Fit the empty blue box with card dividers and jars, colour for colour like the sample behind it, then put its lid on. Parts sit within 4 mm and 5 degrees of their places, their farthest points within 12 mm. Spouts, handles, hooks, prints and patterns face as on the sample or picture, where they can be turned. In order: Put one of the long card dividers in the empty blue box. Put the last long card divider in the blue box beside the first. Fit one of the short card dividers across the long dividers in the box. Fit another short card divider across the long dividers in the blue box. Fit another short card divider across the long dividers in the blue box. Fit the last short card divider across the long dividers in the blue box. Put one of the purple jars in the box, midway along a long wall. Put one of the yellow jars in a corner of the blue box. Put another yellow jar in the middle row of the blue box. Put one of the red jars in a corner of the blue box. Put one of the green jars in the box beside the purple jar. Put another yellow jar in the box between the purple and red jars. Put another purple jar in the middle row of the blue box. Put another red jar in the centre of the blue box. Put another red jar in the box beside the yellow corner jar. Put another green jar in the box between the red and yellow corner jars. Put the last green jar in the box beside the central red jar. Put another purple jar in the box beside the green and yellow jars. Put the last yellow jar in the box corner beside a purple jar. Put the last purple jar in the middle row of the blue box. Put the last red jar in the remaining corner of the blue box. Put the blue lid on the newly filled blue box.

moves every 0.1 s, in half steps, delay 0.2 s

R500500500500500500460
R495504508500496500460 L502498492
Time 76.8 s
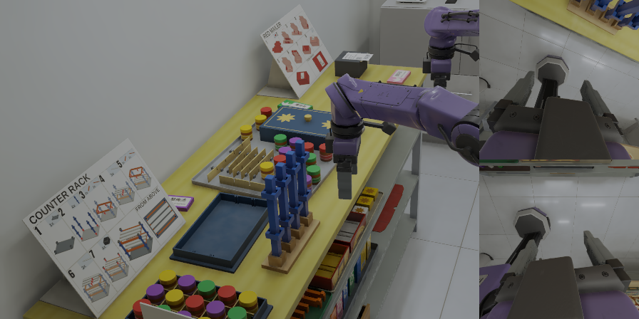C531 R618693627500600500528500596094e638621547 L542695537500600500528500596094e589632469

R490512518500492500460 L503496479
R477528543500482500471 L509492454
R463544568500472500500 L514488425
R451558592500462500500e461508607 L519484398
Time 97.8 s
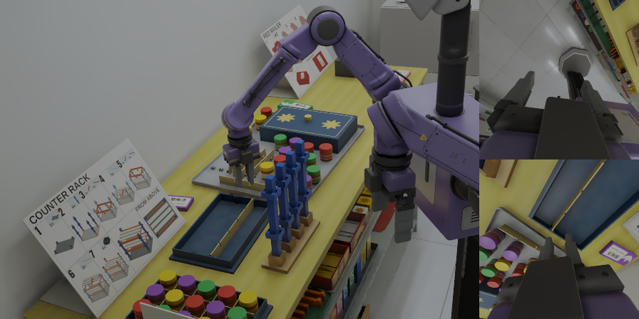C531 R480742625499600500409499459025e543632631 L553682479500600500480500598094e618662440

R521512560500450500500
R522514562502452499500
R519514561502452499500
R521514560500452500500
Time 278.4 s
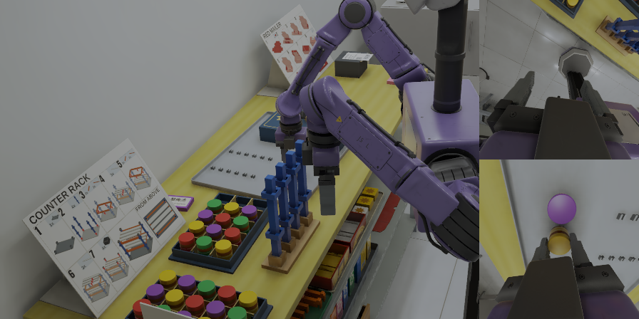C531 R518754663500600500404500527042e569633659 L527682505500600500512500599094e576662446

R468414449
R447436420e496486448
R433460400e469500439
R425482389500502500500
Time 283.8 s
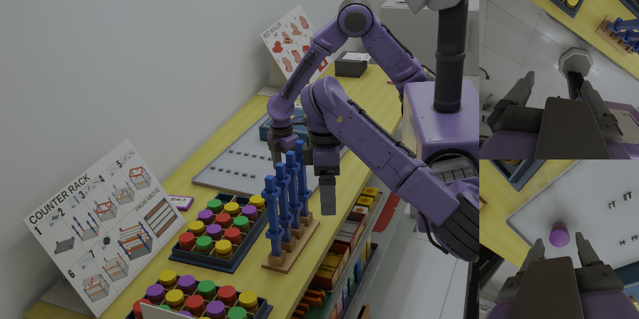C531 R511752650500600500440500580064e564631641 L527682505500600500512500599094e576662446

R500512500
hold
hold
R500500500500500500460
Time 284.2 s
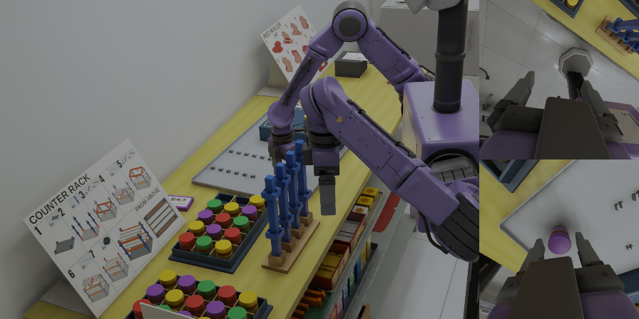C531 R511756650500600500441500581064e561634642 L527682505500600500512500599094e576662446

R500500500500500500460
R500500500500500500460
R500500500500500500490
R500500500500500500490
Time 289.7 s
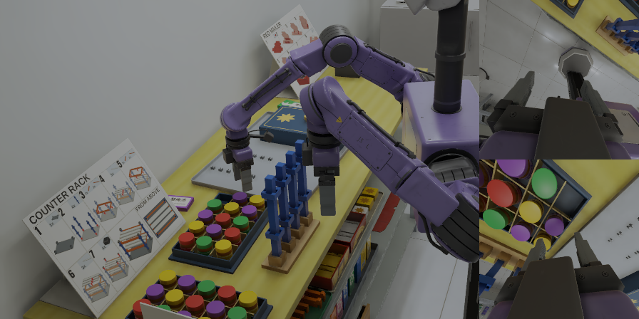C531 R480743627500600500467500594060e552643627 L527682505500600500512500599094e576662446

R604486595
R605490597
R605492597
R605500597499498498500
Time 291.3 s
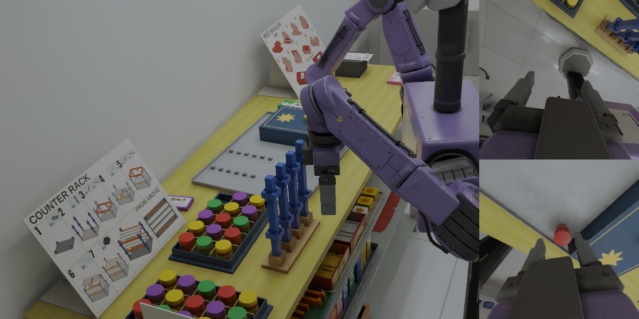C531 R544745686500600499464501593060e588624658 L527682505500600500512500599094e576662446

hold
hold
R499510503
R499520503500498500500
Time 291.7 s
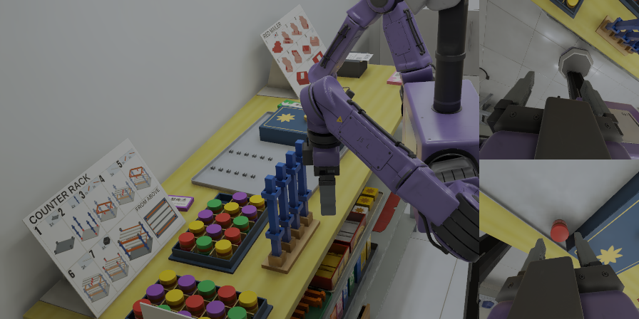C531 R546745687500600500464500593060e589624658 L527682505500600500512500599094e576662446

R499540503
R501552502
R501552502
R500542500
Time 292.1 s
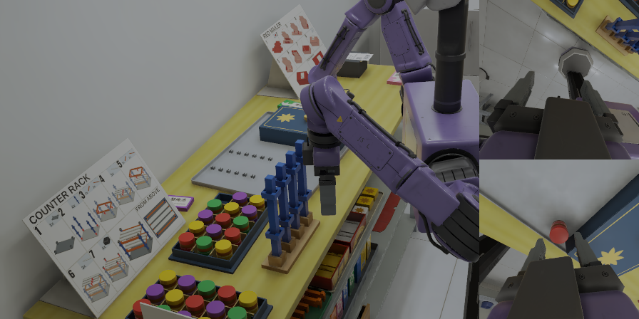C531 R546748687500600500463500593060e587625660 L527682505500600500512500599094e576662446

R500528500
R500516500
hold
hold
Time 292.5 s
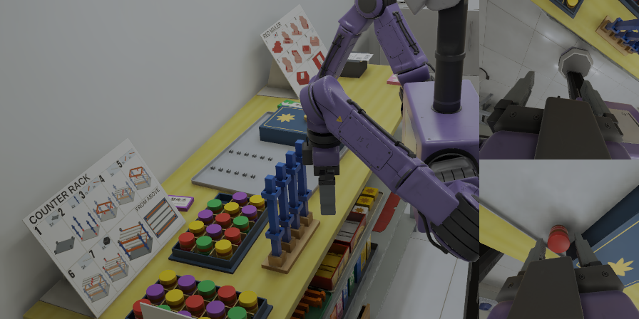C531 R546755687500600500463500593060e582628663 L527682505500600500512500599094e576662446

hold
R500500500500500500460
R500500500500500500460
R500500500500500500460
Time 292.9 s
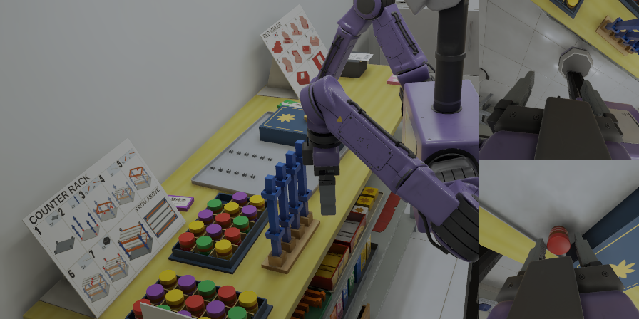C531 R546756688500600500463500593060e581629664 L527682505500600500512500599094e576662446

R500500500500500500490
R500500500500500500490
R500500500500500500490
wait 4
R500486500
R499470498
R491440494
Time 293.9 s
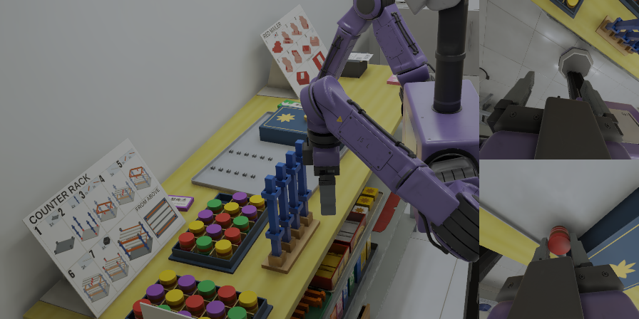C531 R546756688500600500463500593042e581629664 L527682505500600500512500599094e576662446

R480420484
R451420463
R418436441500502500500
R394456425
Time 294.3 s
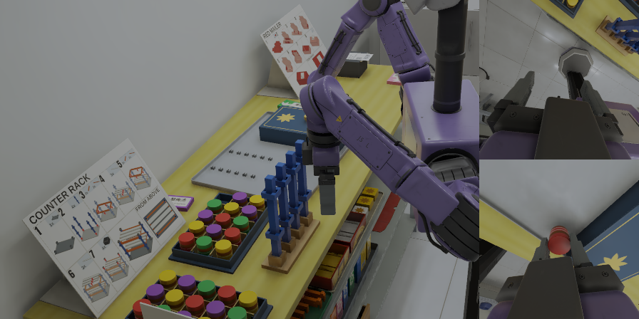C531 R545749687500600500463500593042e585625660 L527682505500600500512500599094e576662446

R382470418500502500500
R380476414
R379476413
R379478413
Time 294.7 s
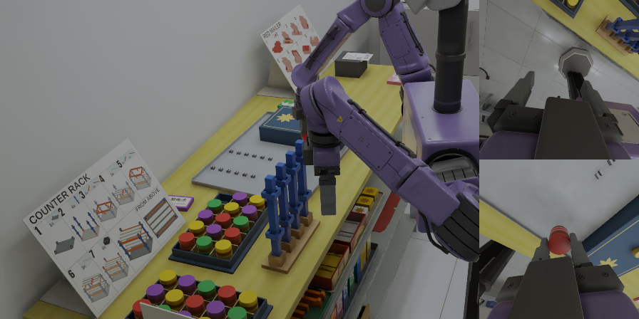C531 R530740676500600501464500593042e582624651 L527682505500600500512500599094e576662446

R379482413498502501500
R379490413
R378498414
R378506414
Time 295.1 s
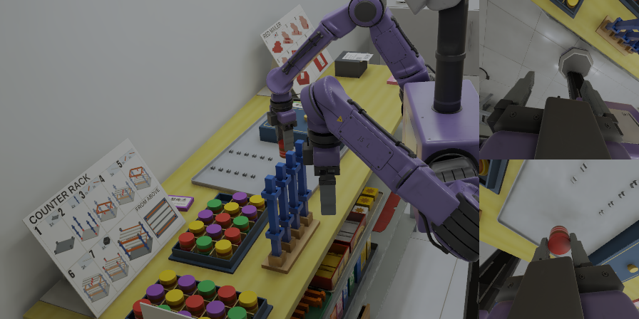C531 R510736663501600501464500593042e571627644 L527682505500600500512500599094e576662446

R379510413
R379512413501502502500
R379514413
R381514416
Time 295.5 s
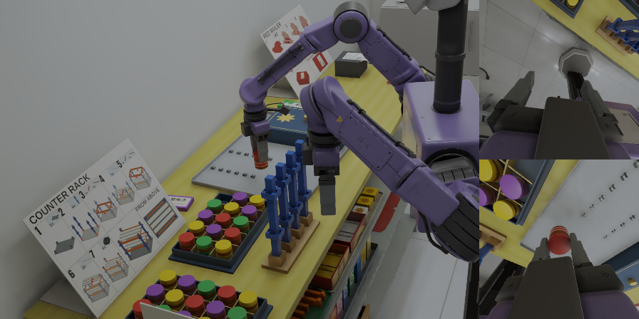C531 R490736649501600500465500594042e559635638 L527682505500600500512500599094e576662446

R389514421
R411510438
R435508456
R464504476
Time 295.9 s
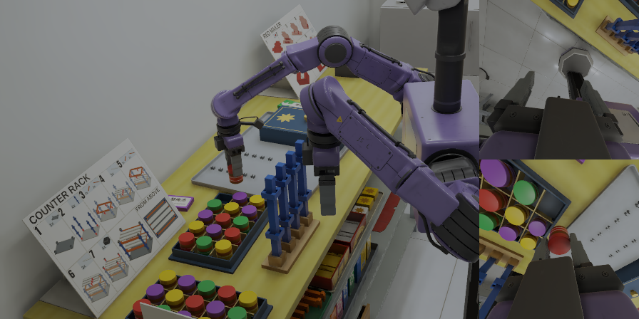C531 R471738635501600501466500594042e547649632 L527682505500600500512500599094e576662446

hold
hold
hold
hold
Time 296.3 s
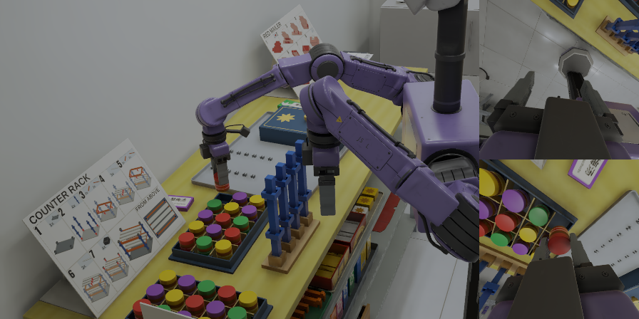C531 R462740629501600501466499594042e542658630 L527682505500600500512500599094e576662446

R498510501498502501500
R498526501
R498552501
R500570500
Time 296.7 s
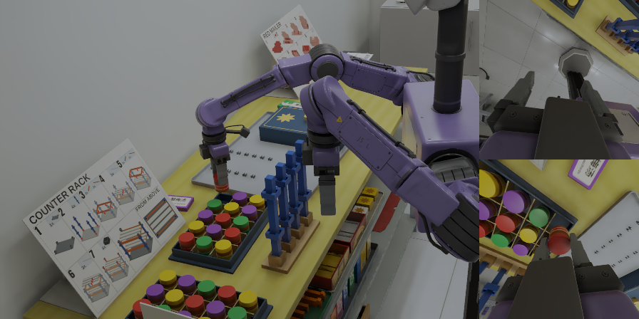C531 R462740629500600500466500594042e542658630 L527682505500600500512500599094e576662446

R500572500
R500560500
R500540500
R502524499500500500510
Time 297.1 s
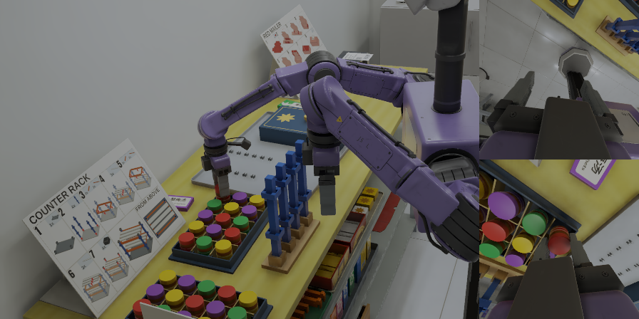C531 R462751629500600500467500594042e540663630 L527682505500600500512500599094e576662446

hold
hold
hold
hold
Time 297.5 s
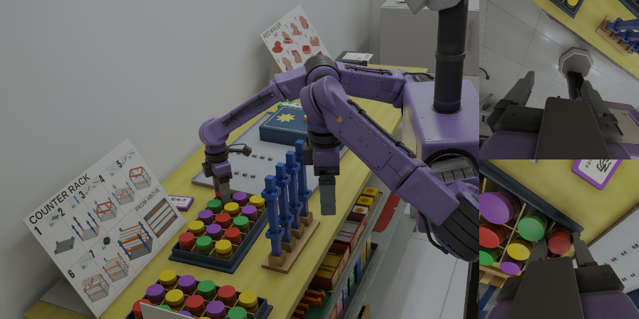C531 R462755629500600500467500594052e539666630 L527682505500600500512500599094e576662446

R501500502
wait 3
R500488500
R500472500
R503446505
R511426514500502500494
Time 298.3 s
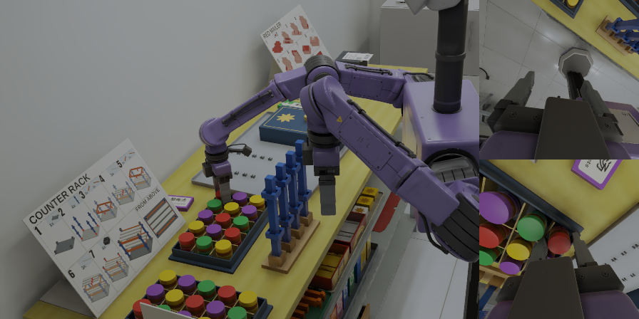C531 R462755629500600500467500594052e539666630 L527682505500600500512500599094e576662446

R530426545e532430513
R551438574
R568458597500502500500
R577470608
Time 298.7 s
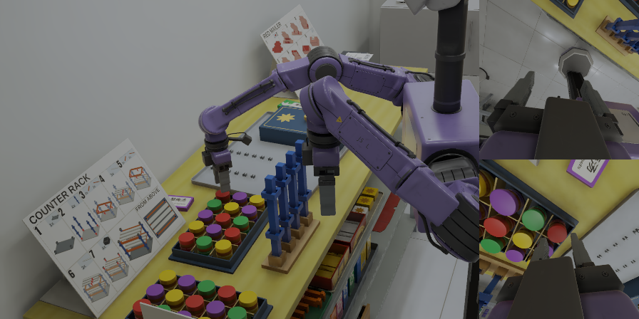C531 R464745631500600500467500594046e542658631 L527682505500600500512500599094e576662446

R580478613499502498500
R580482613499502498500
R580482613499504498500
R580482613
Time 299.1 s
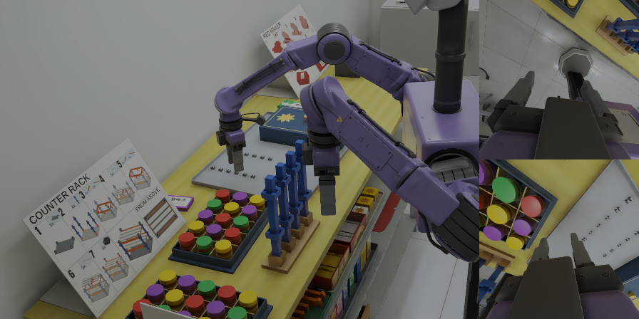C531 R475739648499600500468500595046e550645638 L527682505500600500512500599094e576662446

R580482613
R580484613502502499500
R579488611
R580492613502502499500
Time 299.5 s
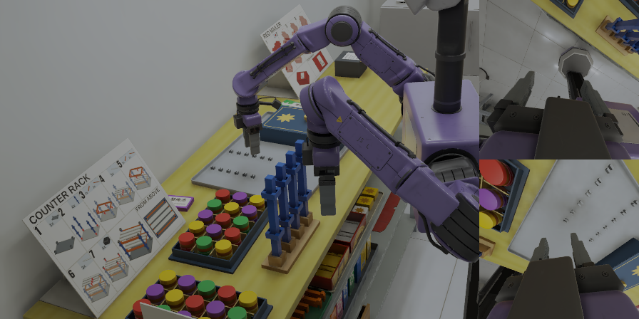C531 R488736666499600499470501595046e558638647 L527682505500600500512500599094e576662446

R580498613500504500500e542484549
R580502613e541490550
R580506613
R580508613502502499500
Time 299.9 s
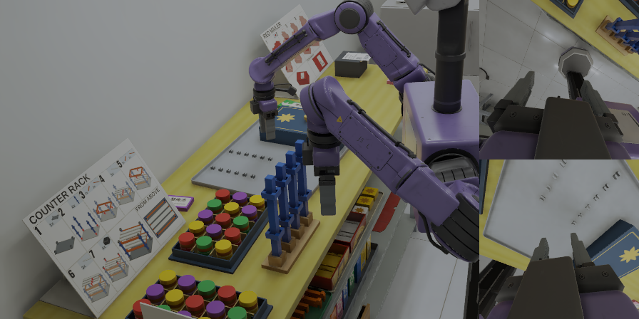C531 R501734685499600500471500596046e566634656 L527682505500600500512500599094e576662446

R580510613
R580510613502504499500
R580510613
R580510613
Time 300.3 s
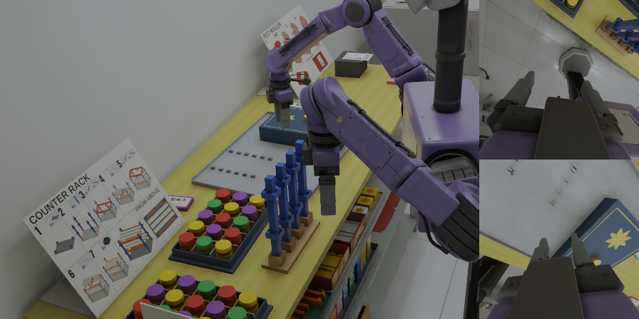C531 R515735703499600500472500596046e573633665 L527682505500600500512500599094e576662446

R577510608500502500500
R570510600
R557508580502502499500
R541506557
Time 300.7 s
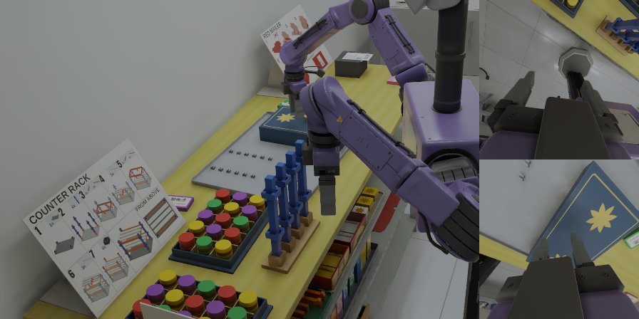C531 R528737721499600499474500596046e580636675 L527682505500600500512500599094e576662446

R522502531502502499500
hold
hold
hold
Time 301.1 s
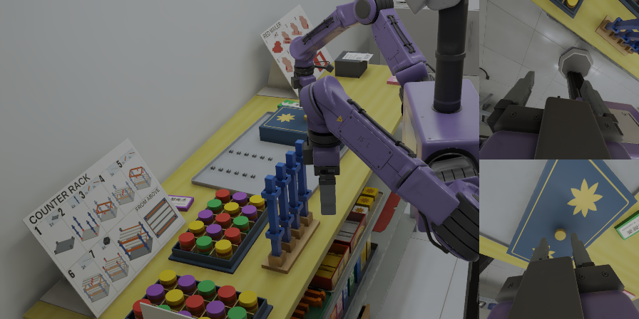C531 R536738733500600500474500597046e584638680 L527682505500600500512500599094e576662446

hold
R502508499
R502520499
R502538499499498498500
